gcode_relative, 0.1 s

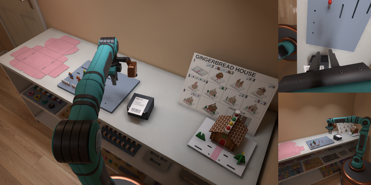R 574 106 156, 0 -1 -100, 99 10 0, 27. Camera -227 -277 959, 66 21 -72, 25 -97 -5

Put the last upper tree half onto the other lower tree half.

G91 G1 X12.9 Y24.1 Z0.1 A0.1 B0.1 C-2.5 S26.8
